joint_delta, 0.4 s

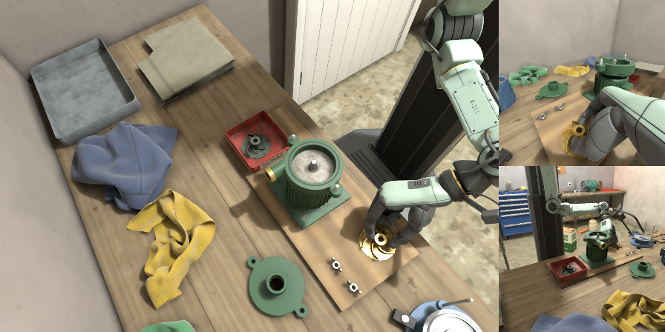R joints -62 -4 97 -49 -85 128, 441 292 46, 47 30 -83, 59 -81 3, 14, tips 19 32 149, 21 79 150, 8 52 89, -14 48 79. Torso joints 771. Camera 740 350 756, -16 -45 -88, -87 48 -8

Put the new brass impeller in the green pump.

R500500501500500499486t500507500i501493499m500500500r500500499
